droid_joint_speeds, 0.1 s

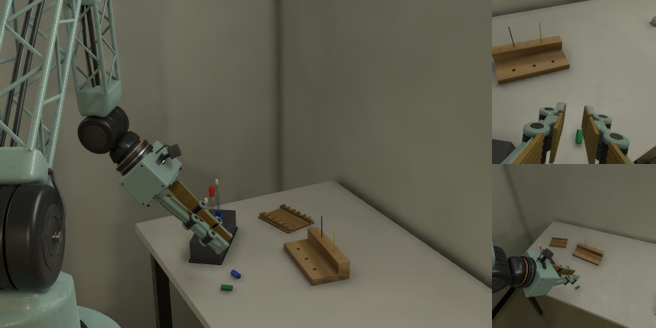R joints 27 48 126 -78 45 -7, 439 -469 119, -38 -57 -72, -82 57 -1, 26. Torso joints 160. Base. Camera -929 69 895, 84 -38 -38, -42 -91 -3

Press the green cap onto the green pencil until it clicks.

[0.07, 0.20, 0.00, -0.18, -0.14, 0.31, 0.85, 0.000, 0.000, 0.000, 0.00]
